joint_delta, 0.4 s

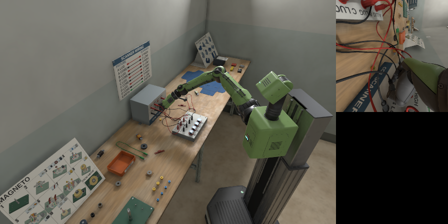R joints -33 105 83 13 34, 552 -567 98, 59 -49 -64, 58 81 -9, 1, tips 18 35 107, 18 56 108, 6 45 63, -10 44 56. Torso joints 599. Base. Camera 645 751 1059, -9 -79 -61, -99 12 -1

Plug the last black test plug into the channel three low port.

R483525500482499499t502520488i504482487m500500500r500500500 B500500500
